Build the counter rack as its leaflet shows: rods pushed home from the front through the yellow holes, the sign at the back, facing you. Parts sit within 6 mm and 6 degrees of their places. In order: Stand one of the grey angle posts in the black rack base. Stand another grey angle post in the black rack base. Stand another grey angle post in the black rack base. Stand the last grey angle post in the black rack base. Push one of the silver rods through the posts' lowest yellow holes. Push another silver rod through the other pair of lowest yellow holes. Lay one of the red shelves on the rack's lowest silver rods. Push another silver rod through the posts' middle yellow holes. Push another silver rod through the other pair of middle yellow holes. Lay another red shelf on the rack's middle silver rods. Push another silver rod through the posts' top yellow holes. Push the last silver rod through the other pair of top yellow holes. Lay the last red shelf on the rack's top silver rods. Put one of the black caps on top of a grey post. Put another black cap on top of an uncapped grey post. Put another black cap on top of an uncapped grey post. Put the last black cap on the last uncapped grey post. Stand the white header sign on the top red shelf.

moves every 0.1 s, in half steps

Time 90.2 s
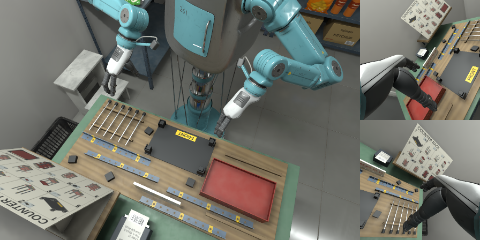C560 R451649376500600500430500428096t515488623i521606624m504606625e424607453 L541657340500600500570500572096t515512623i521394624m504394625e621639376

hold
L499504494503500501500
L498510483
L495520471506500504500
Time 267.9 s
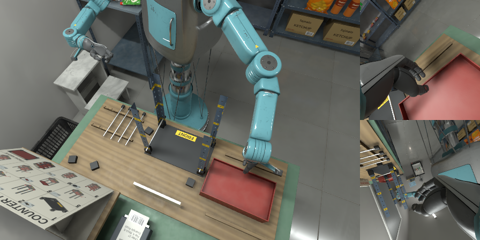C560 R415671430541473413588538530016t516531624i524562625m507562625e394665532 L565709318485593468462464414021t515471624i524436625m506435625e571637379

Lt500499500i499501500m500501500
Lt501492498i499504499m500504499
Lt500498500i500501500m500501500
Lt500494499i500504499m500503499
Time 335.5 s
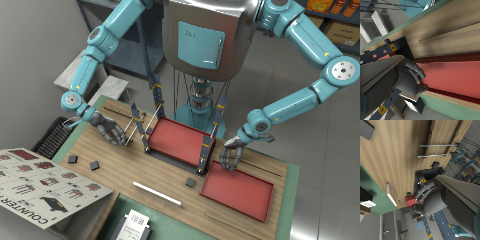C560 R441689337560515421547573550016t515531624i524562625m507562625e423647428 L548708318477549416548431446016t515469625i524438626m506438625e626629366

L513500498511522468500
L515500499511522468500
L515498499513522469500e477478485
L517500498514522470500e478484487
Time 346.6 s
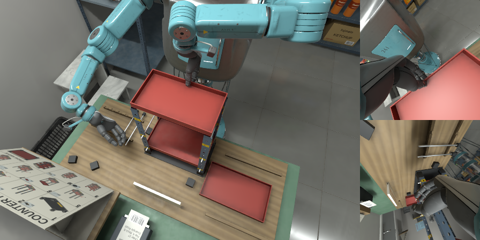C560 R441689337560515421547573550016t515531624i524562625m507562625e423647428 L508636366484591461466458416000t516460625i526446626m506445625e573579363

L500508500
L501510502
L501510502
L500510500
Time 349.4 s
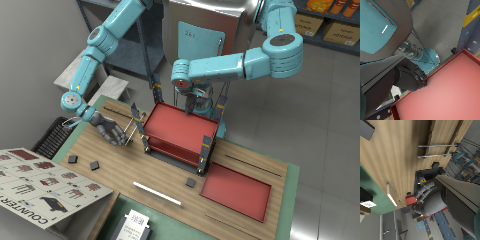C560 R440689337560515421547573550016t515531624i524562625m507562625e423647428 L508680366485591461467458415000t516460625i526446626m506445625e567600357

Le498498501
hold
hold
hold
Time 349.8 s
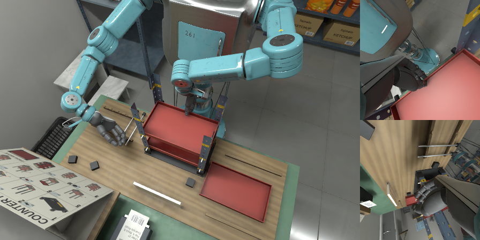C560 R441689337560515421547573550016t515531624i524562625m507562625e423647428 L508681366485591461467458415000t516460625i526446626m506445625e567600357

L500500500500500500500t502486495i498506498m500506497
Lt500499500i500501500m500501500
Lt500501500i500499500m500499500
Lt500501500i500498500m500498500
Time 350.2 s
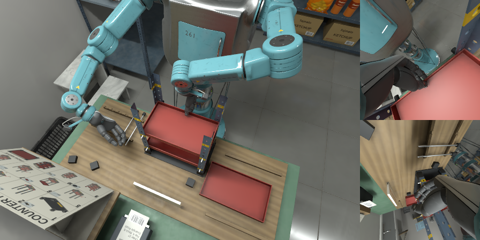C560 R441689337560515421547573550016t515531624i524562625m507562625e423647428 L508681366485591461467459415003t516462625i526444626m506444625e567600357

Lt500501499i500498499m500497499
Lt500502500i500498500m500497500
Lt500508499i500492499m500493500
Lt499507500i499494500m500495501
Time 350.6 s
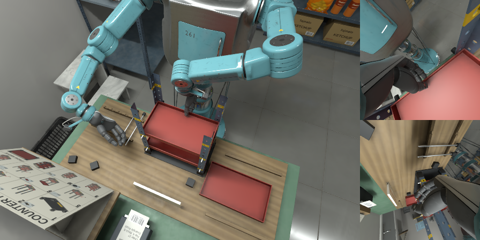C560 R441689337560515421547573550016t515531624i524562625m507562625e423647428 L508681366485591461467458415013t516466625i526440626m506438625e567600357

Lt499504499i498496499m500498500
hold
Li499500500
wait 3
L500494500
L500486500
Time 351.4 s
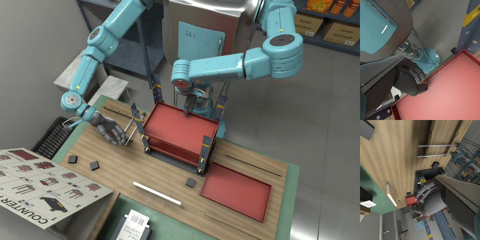C560 R441689337560515421547573550016t515531624i524562625m507562625e423647428 L508680366485591461467458415016t515469624i524437625m506438625e567600357

L500474500
L499460498e504478504
L499458498e505472506
L499466498
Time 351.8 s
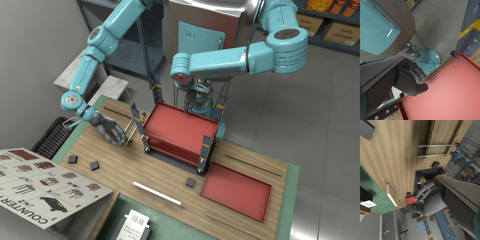C560 R441689337560515421547573550016t515531624i524562625m507562625e423647428 L507673366485591461467458416016t515469624i524437625m506438625e569596358

L500480500
hold
hold
hold
B498498500
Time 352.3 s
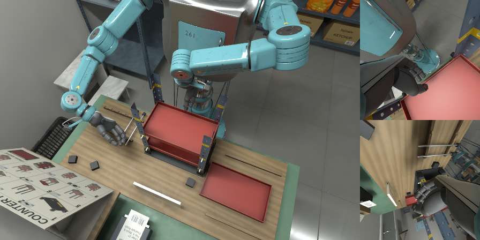C560 R441689337560515421547573550016t515531624i524562625m507562625e423647428 L507670366485591461467458415016t515469624i524437625m506438625e569594358

B493493500
B485486500
B477479500
B470472500
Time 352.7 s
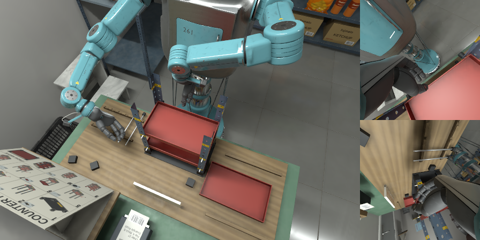C560 R438689344560515422547573550016t515531624i524562625m507562625e420647436 L505671373485591461467458415016t515469624i524437625m506438625e566595366

L499498503 B464467500
B460462500
B456459499
B453456499
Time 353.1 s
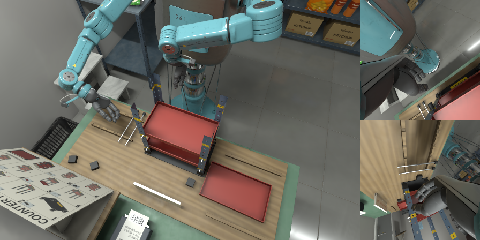C560 R430689367560515421547573550016t515531624i524562625m507562625e412647459 L496671396485591461467458415016t515469624i524437625m506438625e558595388

B452455500
B452455500
B454457500
B456460500
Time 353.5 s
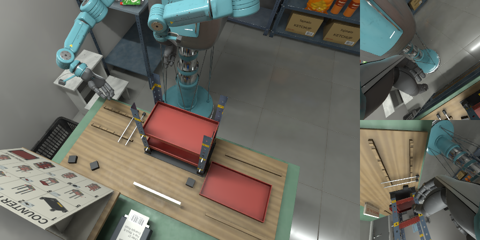C560 R419689395560515421547573550016t515531624i524562625m507562625e402647486 L486670424485591461467458416016t515469624i524437625m506438625e548595415

B460463500
B465468499
B472473499
B478479500
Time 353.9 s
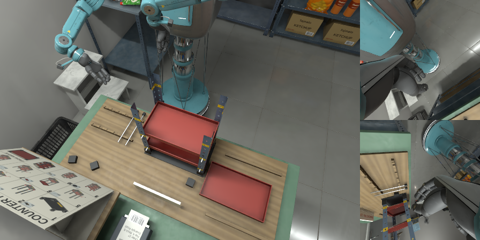C560 R412689415560515421547573550016t515531624i524562625m507562625e395647507 L479670444485591461466458416016t515469624i524437625m506438625e540594436

B485486500
B493494500
hold
hold
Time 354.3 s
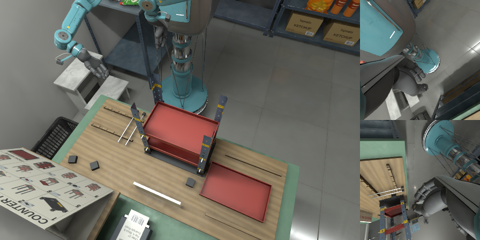C560 R410689420560515421547573550016t515531624i524562625m507562625e393647512 L477670449485591461466458416016t515469624i524437625m506438625e538594441

hold
hold
L497502499501498502500t500502500i500498500m500498500
L495508489503494505500t500504500i500497500m500496500
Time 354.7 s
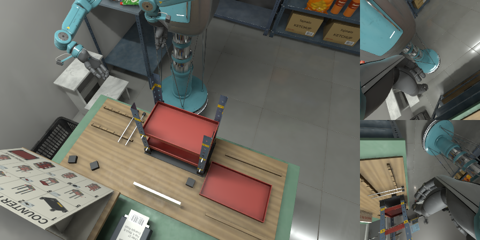C560 R410689420560515421547573550016t515531624i524562625m507562625e393647512 L477671449485591461467458415017t515469624i524437625m506437625e539595441

L490516480505490511500m500497500
L487522478505486515500
L481528471508482521500
L478532464510478524500
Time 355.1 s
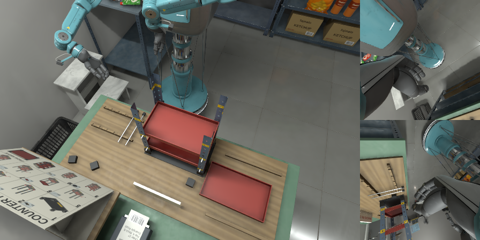C560 R410689420560515421547573550016t515531624i524562625m507562625e393647512 L474675444479591463480459411023t515472624i524434625m506434625e542600439

L475536459510476529500
L475538459510476529500e529540490
L476538461507476528500
L475540463507476528500
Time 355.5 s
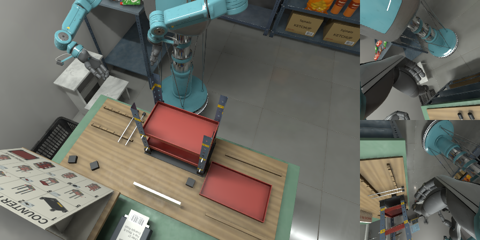C560 R410689420560515421547573550016t515531624i524562625m507562625e393647512 L468683436468588465504464407023t515472624i524434625m506434625e548609437

L475540463505474529500
L475540463505474529500
L476538465504474530500
L476540465503472528500
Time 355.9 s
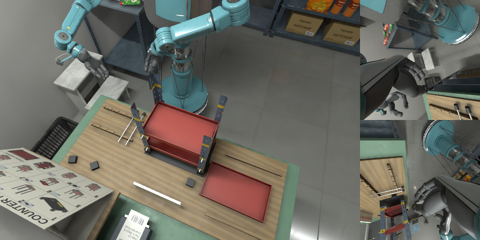C560 R410689420560515421547573550016t515531624i524562625m507562625e393647512 L462691428457581461528471409023t515472624i524434625m506434625e552620436

L475540468501472529500e513540503
L476540470500472527500
L477538471500472527500
L478538471498472528500
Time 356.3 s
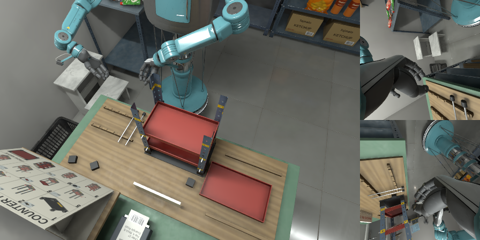C560 R410689420560515421547573550016t515531624i524562625m507562625e393647512 L457699421451573452551479417023t515472624i524434625m506434625e554628437

L479538472497472526500
L479538472496472524500
L479538472496470524500
L481538471496470524500e464508505
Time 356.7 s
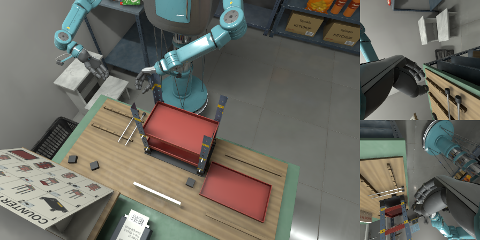C560 R410689420560515421547573550016t515531624i524562625m507562625e393647512 L453707414451563440571489430023t515472624i524434625m506434625e552636438

L481536471496470522500e448496504
L484536472493468521500e445502507
L487536475490468516500e450516512
L490536480488470513500e463534516
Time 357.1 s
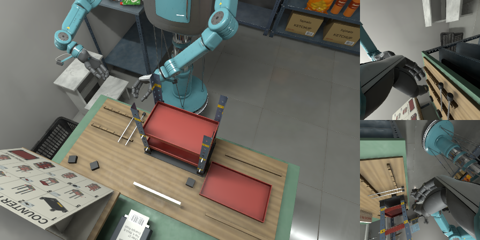C560 R410689420560515421547573550016t515531624i524562625m507562625e393647512 L450714407457553427586498448023t515472624i524434625m506434625e542637440

L493536490491474509500e479546520
L496536496492482506500e491552522
L497530499496490504500e496544520
L500526500e499532516
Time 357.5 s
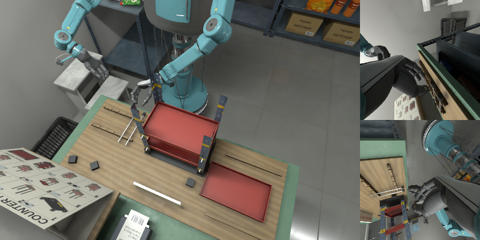C560 R410689420560515421547573550016t515531624i524562625m507562625e393647512 L449721405465546418592500461023t515472624i524434625m506434625e539647444

L501516502500500500500e500518509
Le502506504
hold
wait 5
L499500498
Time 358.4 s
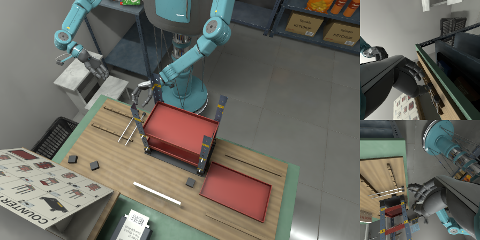C560 R410689420560515421547573550016t515531624i524562625m507562625e393647512 L450723406465546418592500461023t515472624i524434625m506434625e540649445

L498498496
hold
hold
hold
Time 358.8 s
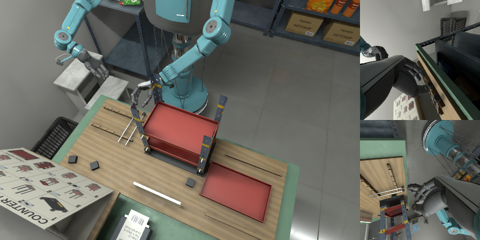C560 R410689420560515421547573550016t515531624i524562625m507562625e393647512 L449723405465546418592500461023t515472624i524434625m506434625e539649445

L496504493
L495508485
L491514473
L488518468
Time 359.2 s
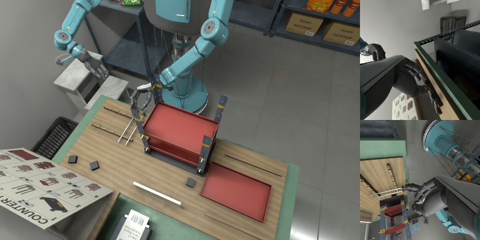C560 R410689420560515421547573550016t515531624i524562625m507562625e393647512 L448725401465546418592500461023t515472624i524434625m506434625e537652447

L488516472
L493512481
L496506488
hold
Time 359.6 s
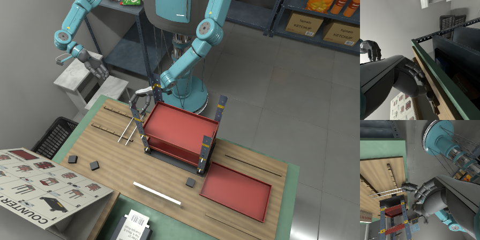C560 R410689420560515421547573550016t515531624i524562625m507562625e393647512 L446727397465546418592500461023t515472624i524434625m506434625e533655450

hold
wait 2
Lt500498501i500503500m500502500
Lt500496501i500505500m500504500
Lt500496500i500505500m500504500
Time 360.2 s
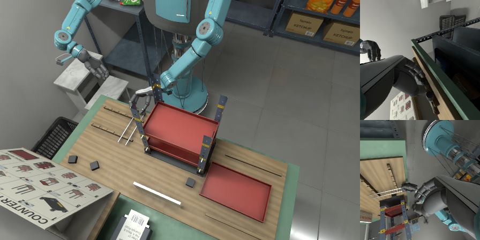C560 R410689420560515421547573550016t515531624i524562625m507562625e393647512 L446727397465546418592500461020t515471625i524437626m506436625e533655450

Lt500494500i500505500m500505500
Lt500495500i500505500m500505500
Lt500495500i500506500m500505500
Lt500500499i500501500m500502500
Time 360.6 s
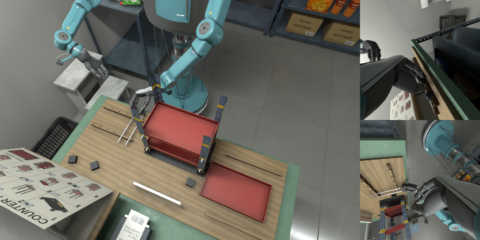C560 R410689420560515421547573550016t515531624i524562625m507562625e393647512 L447727397465546418592500461010t515467625i524442626m506441626e533655450

Lt501490497i499505498m500503498
Lt502480493i498508496m500507496
Lt503474490i497512495m499510495
hold
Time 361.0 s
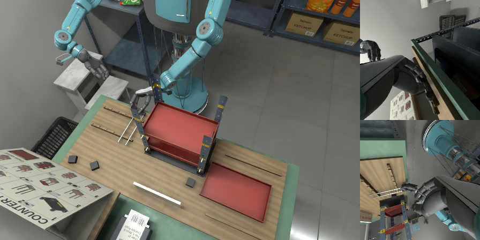C560 R410689420560515421547573550016t515531624i524562625m507562625e393647512 L447727397465546418592500461007t515464624i524442625m506442625e533655450

Li497513495m499510495
hold
hold
Lt504477491
hold
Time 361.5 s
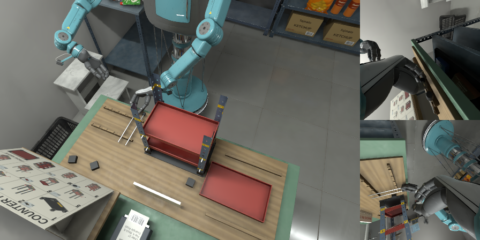C560 R410689420560515421547573550016t515531624i524562625m507562625e393647512 L447727397465546418592500461006t515464624i524442625m506443624e533655450

Lm500509496
hold
hold
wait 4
L500496500498500501500
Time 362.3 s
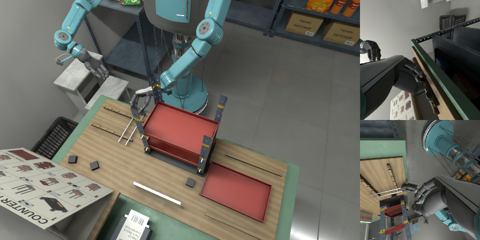C560 R410689420560515421547573550016t515531624i524562625m507562625e393647512 L447727397465546418592500461006t516464624i524442626m506443624e533655450

L503490501493502504500
L503482501486504507500
L503474501480504510500
L501468502476506514500
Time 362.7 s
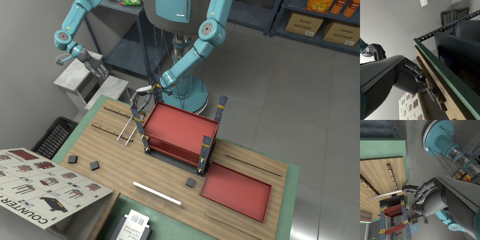C560 R410689420560515421547573550016t515531624i524562625m507562625e393647512 L447722398461535415591501459006t516464624i524442626m506443624e535655449

L504464500472508516500
L514456506476508519500
L529448512486508521500
L549436522496508522500e574470469
